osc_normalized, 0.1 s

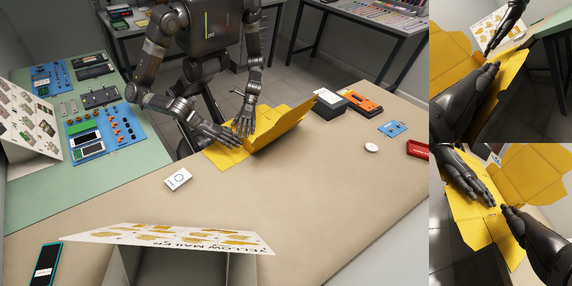R 403 -250 806, 12 11 -99, 72 67 16, 29, tips 55 104 74, 27 144 96, 3 153 102, -18 145 98, -40 123 85. L 363 -92 755, 16 -42 -89, -67 62 -41, 29, tips 55 -104 74, 27 -143 97, 4 -153 102, -18 -145 98, -40 -123 85. Base. Camera 948 -649 1524, -56 40 -73, 58 81 -1

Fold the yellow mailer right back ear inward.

[0.009, 0.083, 0.006, -0.009, 0.005, -0.037, 0.39, 0.000, 0.000, 0.000, 0.000, 0.000, 0.000, 0.000, 0.007, -0.004, 0.000, 0.000, 0.000, 0.000, 0.000, 0.000, 0.000, 0.002, 0.000, 0.000, 0.000, 0.000, 0.41, 0.000, 0.000, 0.000, 0.000, 0.000, 0.000, 0.000, 0.000, 0.000, 0.000, 0.000, 0.000, 0.000, 0.000, 0.000, 0.000, 0.000, 0.000]
